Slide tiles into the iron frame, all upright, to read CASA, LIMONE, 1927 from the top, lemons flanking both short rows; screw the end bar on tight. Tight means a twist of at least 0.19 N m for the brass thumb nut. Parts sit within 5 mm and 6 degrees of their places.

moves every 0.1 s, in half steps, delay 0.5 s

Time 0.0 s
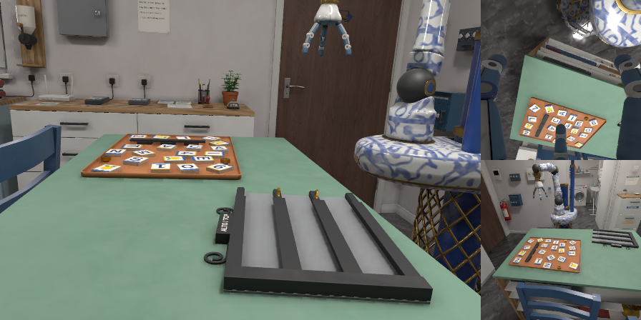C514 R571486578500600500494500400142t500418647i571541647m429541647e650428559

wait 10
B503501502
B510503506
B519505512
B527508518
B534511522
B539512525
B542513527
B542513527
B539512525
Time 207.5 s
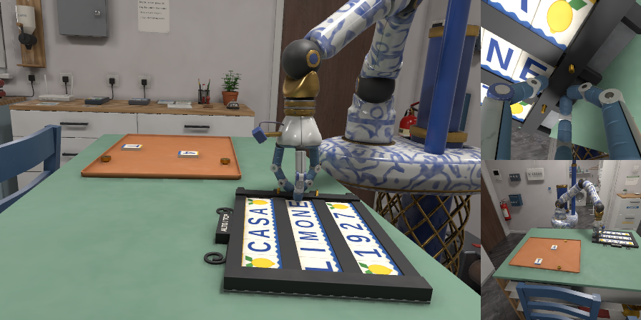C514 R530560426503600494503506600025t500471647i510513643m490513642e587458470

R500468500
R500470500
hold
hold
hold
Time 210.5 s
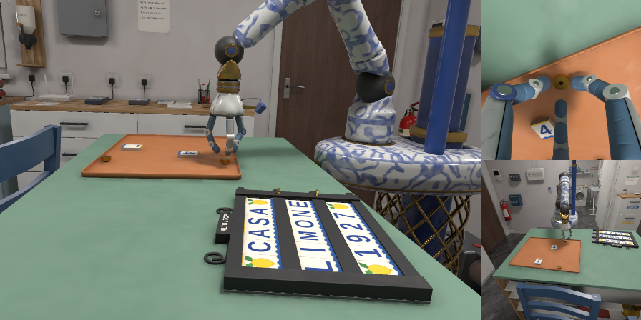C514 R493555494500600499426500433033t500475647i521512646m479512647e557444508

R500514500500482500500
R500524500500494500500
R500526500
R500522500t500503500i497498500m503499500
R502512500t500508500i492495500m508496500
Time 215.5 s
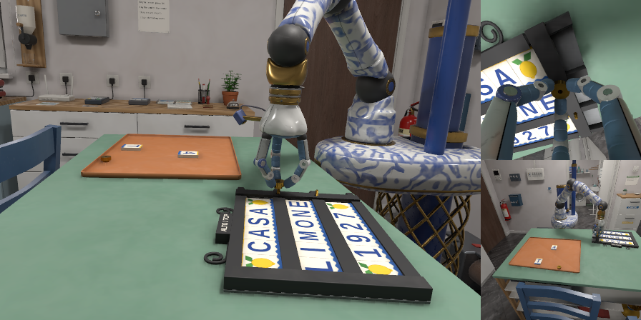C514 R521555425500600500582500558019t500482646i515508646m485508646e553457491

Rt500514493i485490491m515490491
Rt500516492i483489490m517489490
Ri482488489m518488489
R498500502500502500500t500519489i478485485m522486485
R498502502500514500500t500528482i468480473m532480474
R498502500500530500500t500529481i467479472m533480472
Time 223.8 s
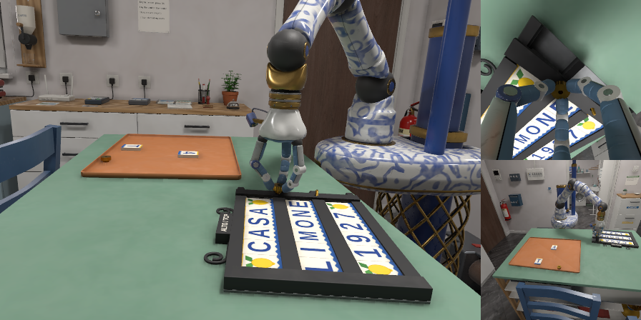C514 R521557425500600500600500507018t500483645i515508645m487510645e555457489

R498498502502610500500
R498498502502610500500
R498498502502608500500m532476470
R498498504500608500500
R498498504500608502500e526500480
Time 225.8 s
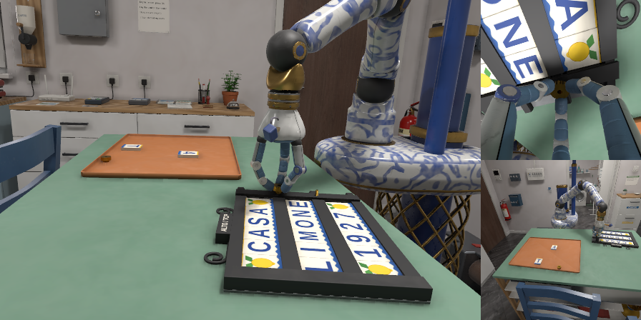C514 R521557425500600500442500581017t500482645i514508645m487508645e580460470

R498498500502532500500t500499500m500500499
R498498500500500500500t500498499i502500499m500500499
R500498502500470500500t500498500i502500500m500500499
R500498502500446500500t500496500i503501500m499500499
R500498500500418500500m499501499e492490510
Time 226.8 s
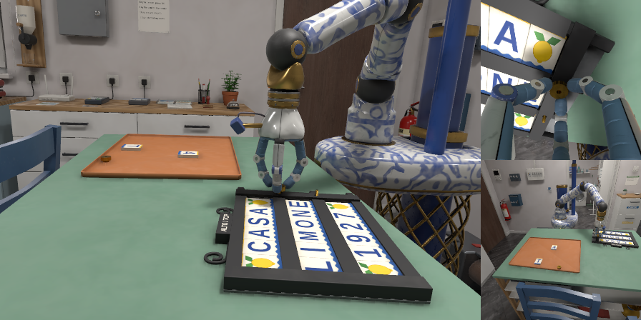C514 R521556425500600500510500600025t500478645i517509645m483510646e584464466

R500500500500384498500m498501501
R500500500500384498500e480492516
R500500500500386500500t500499500i501501500
R502498500500386500500m499501500
R502498500500386498500
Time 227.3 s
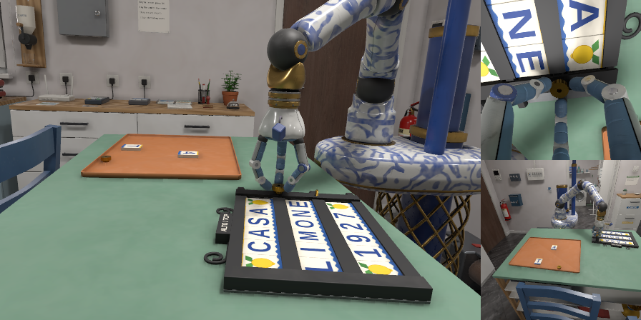C514 R521556425499600500417500555030t500477646i520511646m480511646e579459471

R500500500500384498500
R500500500500386500500
R500498500498386500500
R500498500500386498500e480498516
R500500500500384498500
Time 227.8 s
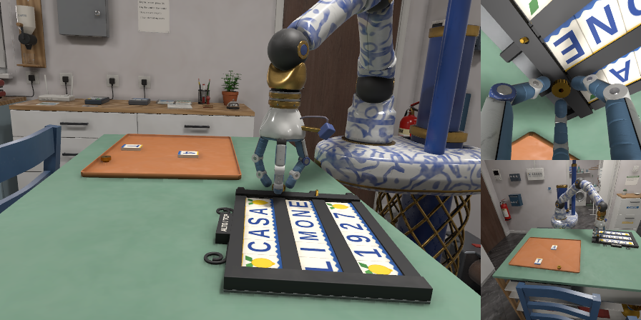C514 R521556425500600500413500450033t500475646i521512646m479512646e573457475

R500500500500386500500
R500498502500386500500
R500500500500386500500
R500500500500384500500
R500500500500386498500e482502516
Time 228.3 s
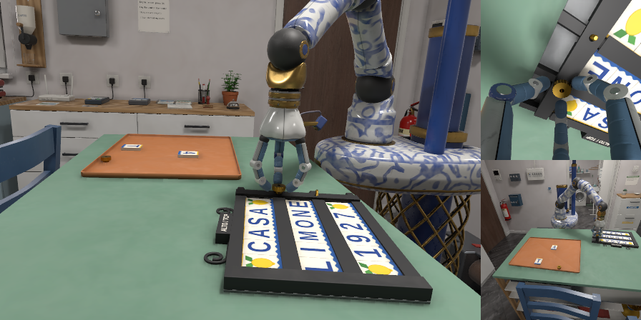C514 R521556425500600500506500400034t500475646i522513646m478513646e567455480

R500498500500386498500
R500500500498386500500
R500500502498390500500t500501500i499499500m501499500
R500498500500412500500t500505499i493496498m506496498
R500500500500436500500t500501500i499499500m501499500
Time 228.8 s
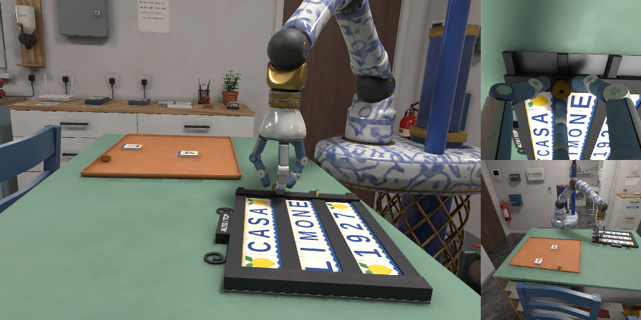C514 R521556425500600500591500460034t500475646i522513646m478513646e560456485

R502500500500466500500t500506498i492495497m508495497
Rt500498501i502501501m498501501
hold
Ri504503502
Rt500502500i499500501m501500501
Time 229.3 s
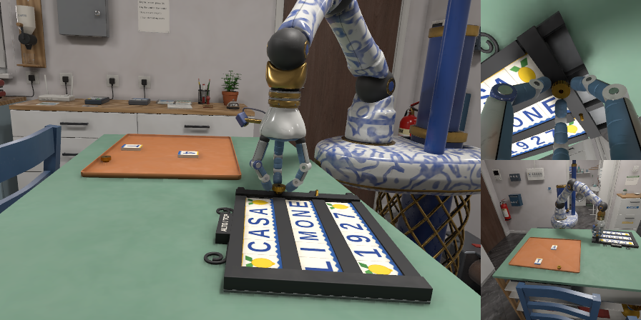C514 R521556425500600500585500552028t500478646i519511646m481511646e554457490

R500502502t500505500i496498500m503498500
R498504502500502500500m504498500
R498502500500504500500t500504500i496498500m504498500
R500500500500506500500t500506498i493496497m507496497
R500500500500514500500t500515492i481489488m519488488
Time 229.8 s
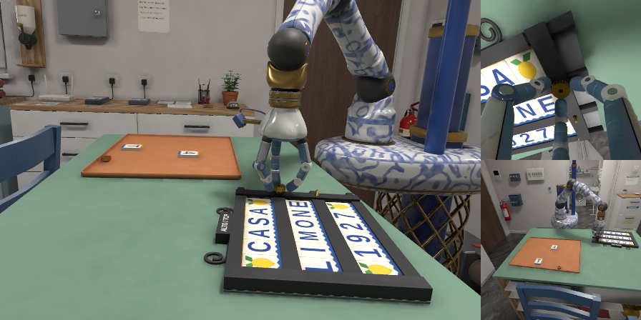C514 R521556425500600500580500560030t500476647i520511646m480511646e553457490

R500500500500528500500t500520488i474485481m526485482
R500500500500560500500t500518490i477487484m523486484
R500498500500592500500i476488485m523485485
R500498500500606500500t500520489i472487481m526482481
R500498500500608500500t500523485i468485476m530480476e528494481
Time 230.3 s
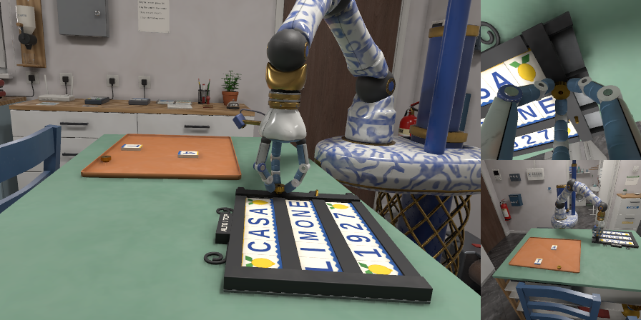C514 R521557425500600500583500556021t500482646i515509646m484510646e553457490

R500498500500608500500t500526483i465483472m532479472
R498498500502608502500m533478472
R498498500502610500500t500526483i465483471m533478471
R498498500500610500500t500526483i464484471m533477471
R498498500500610500500
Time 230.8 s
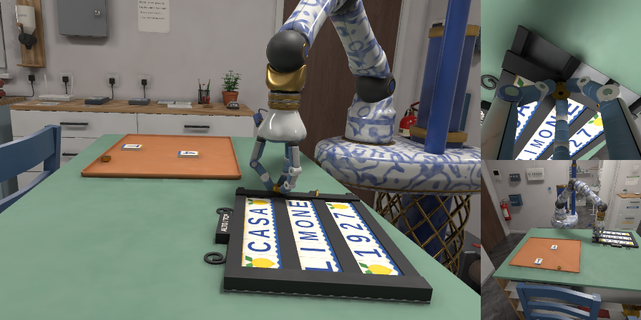C514 R521557425500600500599500486018t500484645i515507645m485510645e556456488

R498498500502608502500
R496498500502610502500
R496498500500608500500
R496498502500608500500e526504480
R496498502500610500500i463485471m532477471
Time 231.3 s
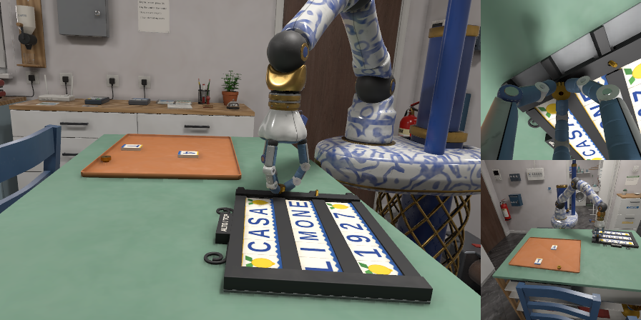C514 R521557425500600500538500408017t500485645i515507645m486510645e563456483

R496498502502610502500
R496498504502610502500
R496498504500608500500
R496498506500610500500
R496498506502610500500
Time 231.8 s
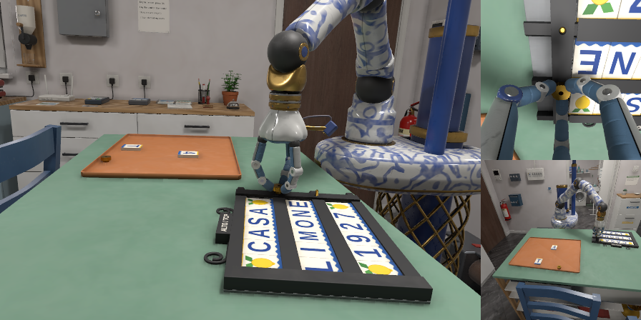C514 R521557424500600500440500420017t500484645i515506645m486510645e569456478

R496498506502608500500i463486471m533477471
R496498506502610502500e526512478
R498498506502608502500
R498498506500610500500
R498498506500608500500t500528482m535478470
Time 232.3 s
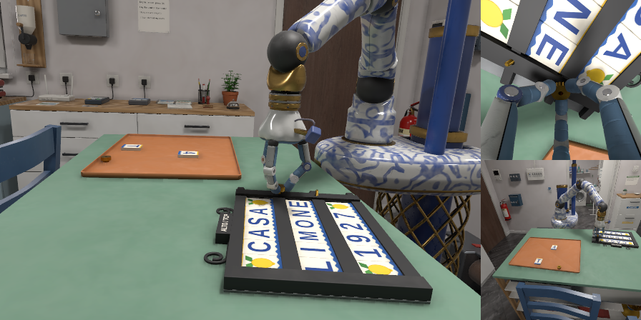C514 R521557424500600500401500512017t500484645i514507645m485509645e575458473

R500498506502608500500
R502498506502606500500t500522488i473487481m529484480e524518480
R502498506502588502500t500507497i490495495m511494495
R502498504502564502500t500499500i501499500m501501500
R502498502500532500500t500499500i501500500m500501500
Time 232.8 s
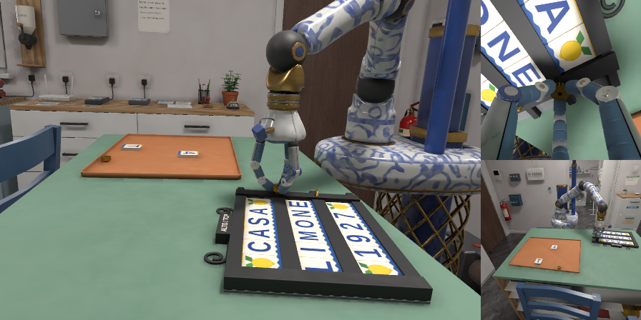C514 R521557424500600500451500587017t500484645i513508645m483508645e581461468

R500498502500500500500t500499499i501501499m499501499
R500498502500472500500t500499499i501501499m499500499
R500498502500446500500t500497499i503502499m497501499
R500500500500418500500t500497500
R500500500500396500500
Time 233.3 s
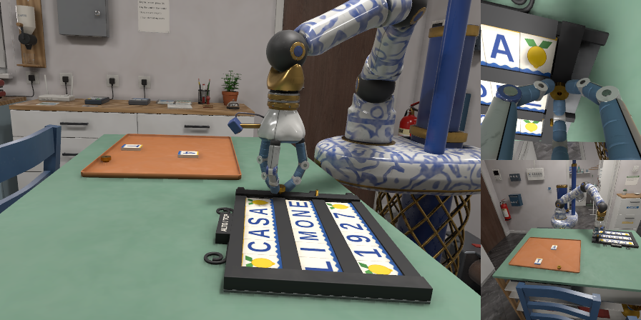C514 R521557425500600500538500593020t500481646i514508646m482508646e586465464

R500498502500386500500i503502501
R500498500500386500500t500499501i503502502m500502501e482486516
R502500500500384498500t500499501i504502502
R500498500500386498500t500499501m500502501
R498498500498384500500
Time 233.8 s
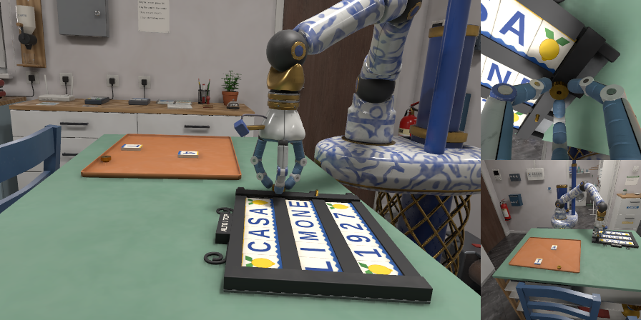C514 R521557425500600500489500599027t500478645i517510645m479509645e584463466

R500498500498384500500t500499500m500501500
R500500500500386500500t500499500e482494516
R500500500500386498500i501500500
R502498500500386498500
R500498500500384500500
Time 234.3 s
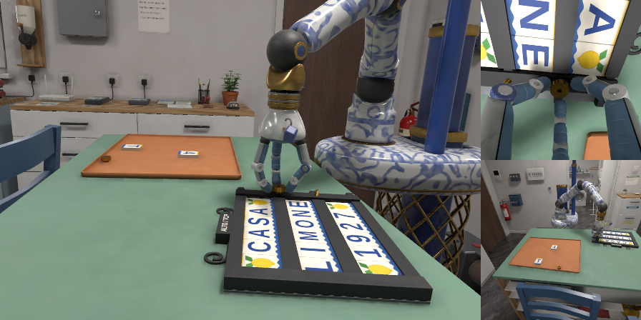C514 R521557425500600500406500535033t500476646i521512646m478512646e578459471

R500500500500384500500
R500500500500386498500
R500498500500386498500
R500498500500386500500e482496514
R500500500500386500500
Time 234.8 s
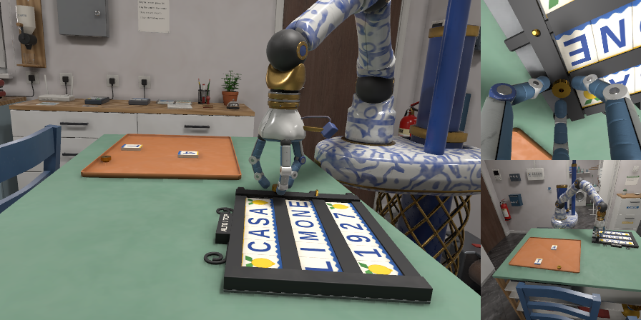C514 R521557425500600500426500432034t500475646i522512647m478512646e572457476

R502500500500386500500
R500500502498386500500
R500498502498384498500
R500498500500384500500
R500500500500386500500e482506514
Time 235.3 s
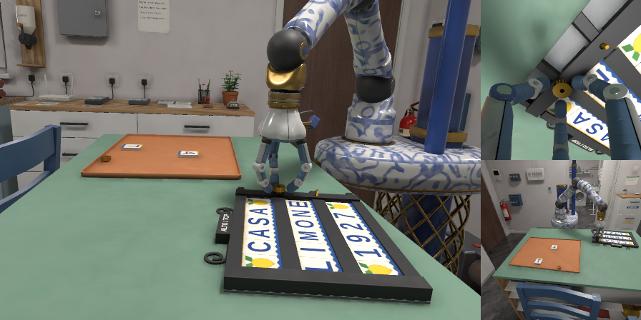C514 R521556425500600500527500404034t500475646i522512647m478512646e565456481

R502500500500386500500
R500500500500388500500t500502500i499499500m501499500
R500500500500410500500t500505499i493496498m506497498
R500500500500438500500t500501500i499499500m501499500
R500498500500468500500t500506498i492496497m508496497
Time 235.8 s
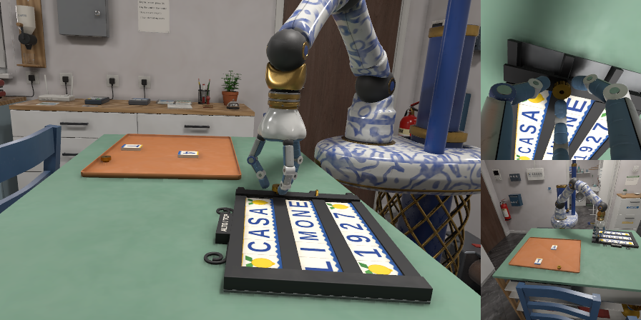C514 R521557425500600500598500481034t500475646i522512647m478512646e558456486

Rt500498501i502502501m498501501
hold
hold
R500502500t500502500i499499501m501500501
R502502500t500505500i496498500m504498500
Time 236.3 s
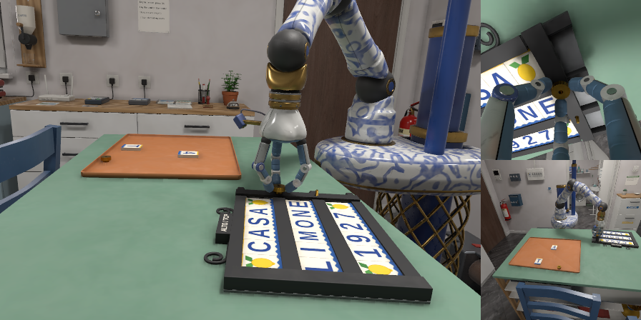C514 R521557425500600500581500559027t500478646i518510646m481511646e553457490

R502502500500504500500t500505500i496497500m504498500
R500500502500508500500t500504500i496498500m504497500
R500500502500514500500t500508496i490494495m510494495
R500500500500526500500t500516492i480489488m520488488
R500500500500560500500t500520489i477487484m524486484
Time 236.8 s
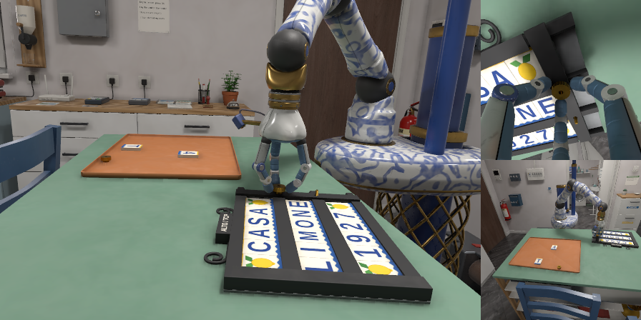C514 R521557425500600500580500560029t500478647i519511647m480511647e553458490

R500498502500592500500t500517491i479489487m521488487
R500498502500606500500t500517491i478489486m522486486
R500498500500610500500t500520489i474488483m524483482e526492480
R500498500500610500500t500522487i471487479m527480479
R500498500500610500500t500523486i469486477m528479477
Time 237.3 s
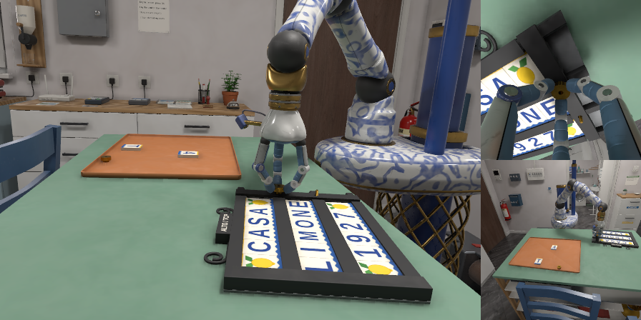C514 R521557425500600500587500549019t500482646i515508646m484509646e554457489

R498498500502608500500i469487477
R498498500502608500500t500523486i468487477m528479476
R498498500500608502500t500524485i467487476m529478475
R498498502500608502500
R498498502500608500500t500525484i466487474m530477474e526504480
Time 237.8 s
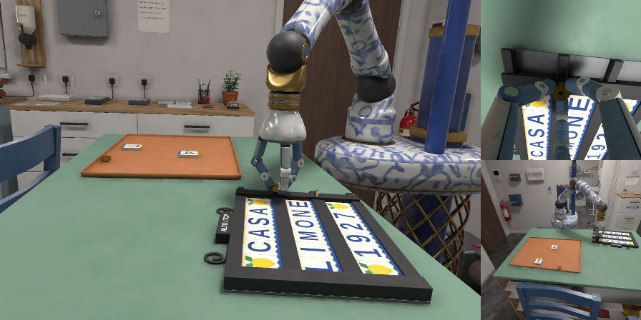C514 R521557425500600500590500456018t500484645i515506645m486511646e560456485

R498498502500610500500
R496498502502608500500i465487473m530476473
R496498502502608500500
R496498502500608502500
R496498504500610502500
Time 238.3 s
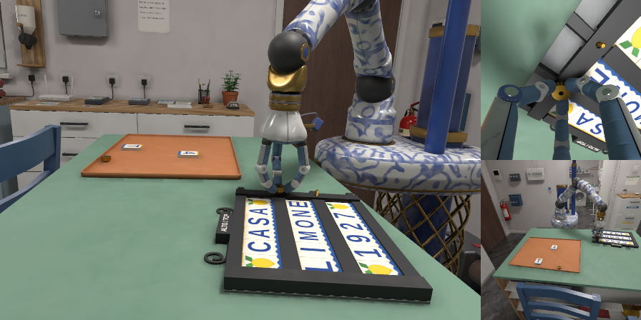C514 R521557425500600500497500400017t500484645i515506645m486511645e566455481

R496498504502608500500
R496498504502608500500
R496498506500610500500t500526484i464488474m530476473e526510478
R498498506500608500500
R498498506502608502500t500527483i464488473m531476472
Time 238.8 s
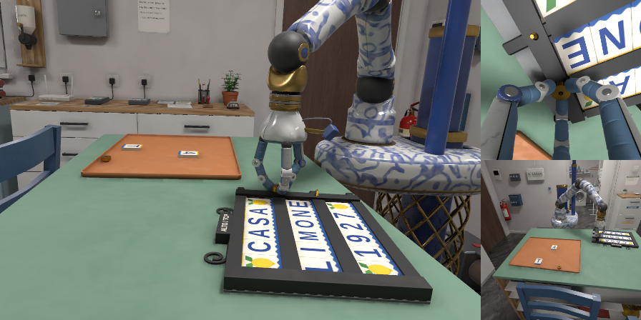C514 R521557424500600500412500452017t500484645i515506645m486510645e572457476

R498498506502610502500
R498498506502608500500
R498498506500610500500
R500498506500610500500i466488474m531477472
R500498506502606500500t500520489i474490483m526482481
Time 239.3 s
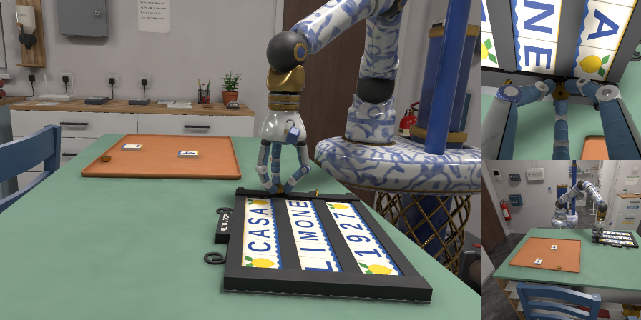C514 R521557424500600499409501542017t500484645i514506645m485509645e578460471

R500498504502586500500t500507497i490496495m510493495
R502498504502564500500t500499500i501499500m501501500
R502498504502532500500t500499500i502500500m500501500
R500498502500502500500t500499500i502501500
R500498502500470500500t500499499i501501499m499501499e502500500
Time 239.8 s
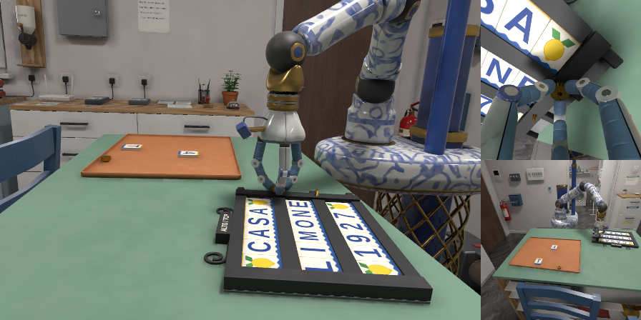C514 R521557424500600499500501600017t500483645i512507645m483508646e583463466

R500498502500446500500t500496499i505503500m497502499
R502500500500418500500t500495500i506504501m497503500
R500500500500396500500t500494501
R500498500500386500500t500497501i504503501
R500498500500384500500t500500501
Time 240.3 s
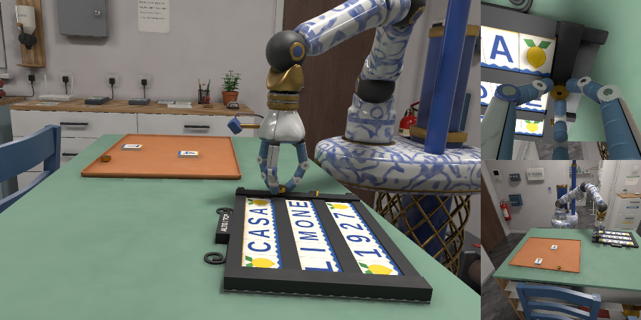C514 R521557425500600500534500594023t500480646i515508645m481510647e586465465

R500498500498384500500t500501500
R500498500498386498500
R500500502500386498500e480490516
R500500500500384500500
R502500500500384500500
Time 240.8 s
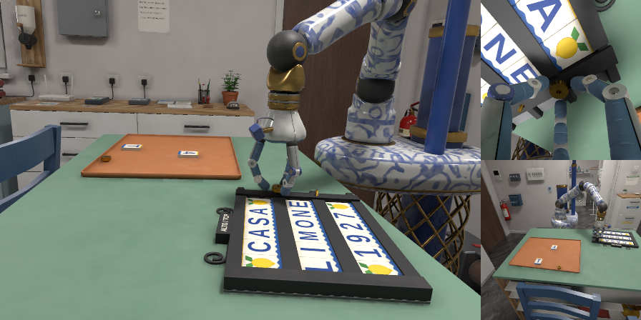C514 R521557425500600500448499585034t500474646i521512646m478512646e582462468

R500498500500386498500
R500498500500384498500
R500498500500386500500
R500500500498386500500
R500500500500386498500e480498516
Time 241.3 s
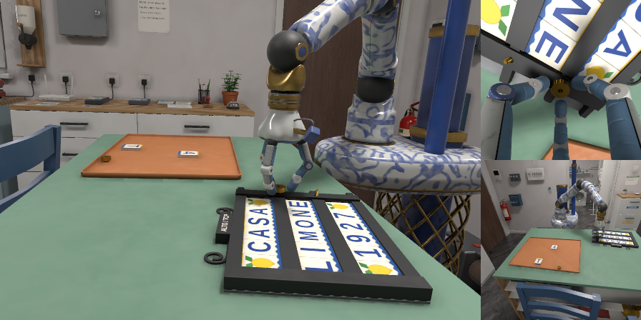C514 R521557425500600500400500492034t500475646i522513646m478512646e576458473

R500498500500384500500
R502498500500384500500
R500500500500386498500
R500500500500386498500
R500500500500384500500
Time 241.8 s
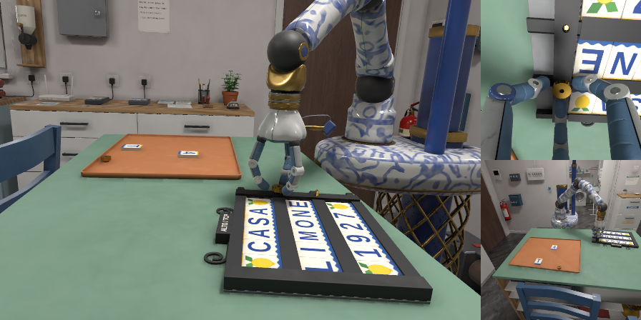C514 R521557425500600500452500412034t500475646i522513646m478512646e569456478

R502498500498384500500e482500516
R500500500500384500500
R500500500500384500500
R500498500500384500500
R500498502498390500500t500502500i498499500m501499500
